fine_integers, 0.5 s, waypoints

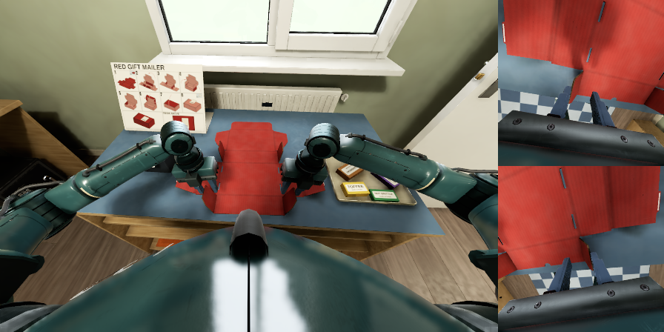R 383 -133 85, 1 15 -99, -3 -99 -15, 37. L 389 130 85, -1 -15 -99, 0 -99 15, 37. Base. Head 0 50. Camera 103 0 534, 65 0 -76, 0 -100 0
38273,-13270,8499,-29940,511,-91,3675,38941,13008,8471,29933,-7,-135,3686,0,0,0,-9,8712

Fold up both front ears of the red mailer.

38574,-5845,3493,-27305,370,-148,3608,38918,5585,3407,27302,-130,-171,3602,43,-1,-1,-34,8707
